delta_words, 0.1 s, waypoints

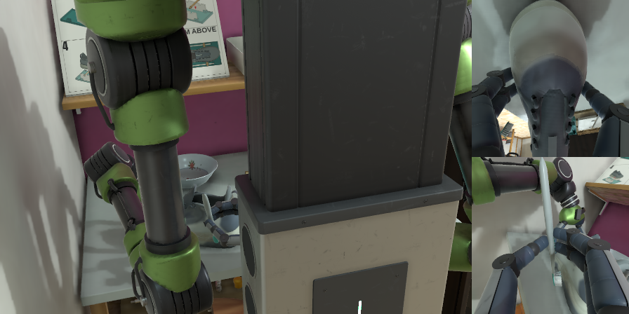R -76 565 903, -96 -7 28, 28 -41 87, 4, tips 0 -10 145, 12 11 145, -12 11 146. L -203 648 1042, 35 93 10, 9 -14 99, 82, tips 0 48 145, 12 -54 147, -12 -48 147. Base. Camera 1458, -2 42 91, 100 5 0

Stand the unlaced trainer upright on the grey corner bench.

R right 0 tipaway 0 close 4t500519491i500484492m500482491 L left 1 tipaway 0 close 14t500476497i500520500m500522498 B500500500
